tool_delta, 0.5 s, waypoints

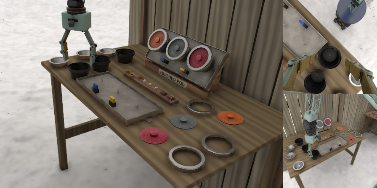R -293 580 1472, 0 100 -1, -96 0 29, 135. Base. Camera 679, 2 46 89, 100 -5 0

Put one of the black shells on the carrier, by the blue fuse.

R500500543500500500499 B500500500
